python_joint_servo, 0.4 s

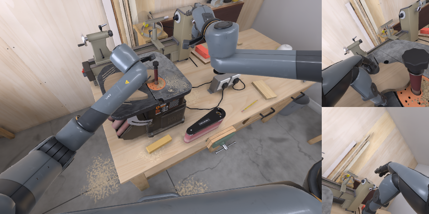R joints 69 81 -79 119 -1 -52 103, 674 -196 1300, 67 0 -74, 74 0 67, 96, tips 17 -13 122, 29 106 123, 6 107 125, -18 107 121. L joints 38 19 -39 96 7 -87 69, 643 45 1114, 8 -14 -99, -95 -30 -4, 84, tips 17 4 124, 28 -97 125, 6 -97 125, -13 -40 67. Torso joints 836. Base. Head -7 54. Camera 122 -9 1580, 58 -7 -81, -12 -99 0
right.servo_j([1.201, 1.409, -1.384, 2.075, -0.015, -0.901, 1.795])
right.gripper.move(0.096)
right.move_thumb(0.017, -0.013, 0.122)
right.move_index(0.029, 0.106, 0.123)
right.move_middle(0.006, 0.107, 0.125)
right.move_ring(-0.018, 0.107, 0.121)
left.servo_j([0.663, 0.326, -0.686, 1.674, 0.120, -1.517, 1.211])
left.gripper.move(0.084)
left.move_thumb(0.017, 0.004, 0.124)
left.move_index(0.028, -0.097, 0.125)
left.move_middle(0.006, -0.097, 0.125)
left.move_ring(-0.013, -0.040, 0.067)
torso.move(0.836)
base.move(0.000, 0.000, 0.000)
head.move(-0.119, 0.951)

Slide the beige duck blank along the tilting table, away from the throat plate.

right.move_index(0.029, 0.106, 0.124)
left.servo_j([0.653, 0.326, -0.690, 1.668, 0.118, -1.499, 1.210])
left.gripper.move(0.083)
left.move_thumb(0.017, 0.002, 0.124)
left.move_index(0.028, -0.095, 0.125)
left.move_middle(0.006, -0.094, 0.125)
head.move(-0.118, 0.950)
